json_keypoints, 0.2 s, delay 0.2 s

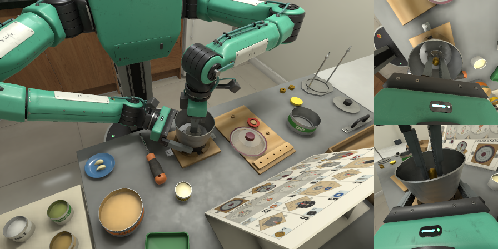R 559 1 47, 62 74 -24, 77 -64 0, 103. L 560 2 94, 0 0 -100, 86 -51 0, 17. Base. Camera 906 -230 550, -58 35 -74, 46 89 6
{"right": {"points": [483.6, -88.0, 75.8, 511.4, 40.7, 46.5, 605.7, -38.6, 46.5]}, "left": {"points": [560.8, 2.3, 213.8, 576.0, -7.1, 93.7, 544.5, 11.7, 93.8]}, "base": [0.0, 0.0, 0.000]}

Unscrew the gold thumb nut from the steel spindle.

{"right": {"points": [483.5, -87.4, 72.0, 516.2, 37.5, 41.0, 602.1, -36.4, 40.9]}, "left": {"points": [561.2, 1.6, 218.1, 569.5, -2.6, 98.1, 551.3, 5.8, 98.2]}}
